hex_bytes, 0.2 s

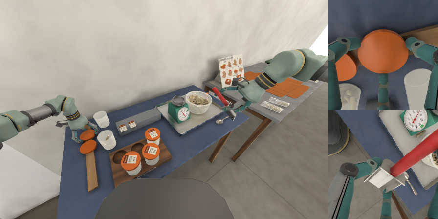R 290 322 394, -43 89 18, 50 7 86, 89, tips 0 -11 147, 68 41 144, -54 42 145. L -483 561 423, 0 100 0, -72 0 69, 79, tips 0 47 147, 41 -24 147, -42 -23 147. Base. Head 0 40. Camera 1368, 0 65 76, 100 0 0

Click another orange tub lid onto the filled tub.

8008008008008008007A88008008008008008008008008008008017F68008008008EA8007B67E67AF8327E18558317E0800800800800800
